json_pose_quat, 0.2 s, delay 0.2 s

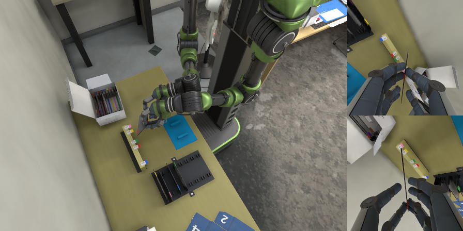R 498 69 1042, 71 2 -71, -55 64 -53, 13, tips 0 -16 146, 12 14 147, -12 14 147. L 535 119 1063, 58 -16 -80, 55 -64 53, 0, tips 0 7 144, 12 -6 146, -12 -7 146. Base. Camera 673 537 1963, -25 -38 -89, -84 55 0
{"right": {"position": [0.498, 0.069, 1.042], "rotation": [0.350, -0.393, 0.837, -0.154], "gripper": 0.013, "thumb": [0.000, -0.016, 0.146], "index": [0.012, 0.014, 0.147], "middle": [-0.012, 0.014, 0.147]}, "left": {"position": [0.535, 0.119, 1.063], "rotation": [0.199, 0.870, 0.376, 0.250], "gripper": 0.000, "thumb": [0.000, 0.007, 0.144], "index": [0.012, -0.006, 0.146], "middle": [-0.012, -0.007, 0.146]}, "base": [0.000, 0.000, 0.000]}

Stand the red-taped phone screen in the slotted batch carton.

{"right": {"position": [0.506, 0.070, 1.034], "rotation": [0.350, -0.393, 0.836, -0.154], "gripper": 0.000, "thumb": [0.000, -0.009, 0.146], "index": [0.012, 0.007, 0.147], "middle": [-0.012, 0.005, 0.147]}, "left": {"thumb": [0.000, -0.011, 0.135], "index": [0.012, 0.009, 0.138], "middle": [-0.012, 0.011, 0.137]}}
